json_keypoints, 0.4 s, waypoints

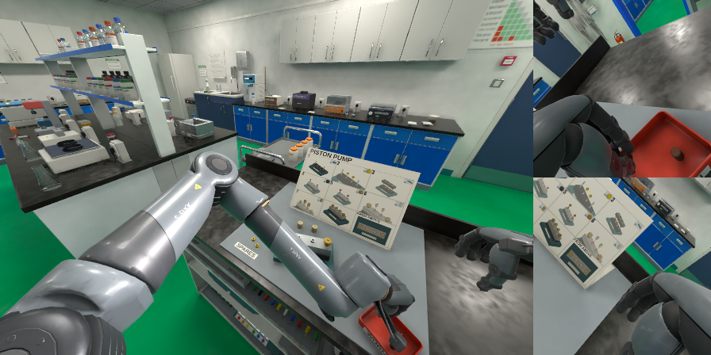R 515 -281 225, 0 0 -100, 100 0 0, 57, tips 17 10 124, 27 83 125, 6 84 125, -16 84 121. L 442 -156 64, 5 -6 -100, -64 76 -8, 2, tips 16 -36 124, 24 -57 126, 6 -53 123, -14 -43 56. Base. Camera 133 36 585, 78 34 -52, 40 -92 0
{"right": {"points": [514.9, -281.5, 344.5, 476.2, -281.5, 224.5, 553.5, -281.4, 224.5], "thumb": [16.9, 9.8, 123.7], "index": [26.9, 83.4, 124.6], "middle": [5.6, 83.8, 124.6], "ring": [-15.9, 83.9, 121.1]}, "left": {"points": [436.2, -148.7, 183.8, 434.9, -147.1, 63.3, 449.3, -164.1, 65.0], "thumb": [16.2, -36.2, 123.9], "index": [24.3, -56.8, 125.6], "middle": [5.6, -53.1, 122.8], "ring": [-13.6, -43.2, 56.0]}, "base": [0.0, 0.0, 0.000]}

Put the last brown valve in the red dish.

{"right": {"points": [514.8, -281.2, 344.7, 476.2, -281.3, 224.7, 553.5, -281.2, 224.7], "thumb": [17.0, 9.6, 123.7], "index": [27.0, 83.7, 124.6], "middle": [5.6, 83.4, 124.6], "ring": [-16.0, 83.5, 121.1]}, "left": {"points": [436.2, -146.2, 176.6, 434.3, -145.0, 56.2, 447.0, -160.3, 57.5], "thumb": [18.4, -44.5, 121.8], "index": [23.3, -47.5, 122.3], "middle": [5.6, -52.5, 122.4], "ring": [-13.5, -43.3, 55.9]}, "base": [0.1, 0.0, 0.000]}
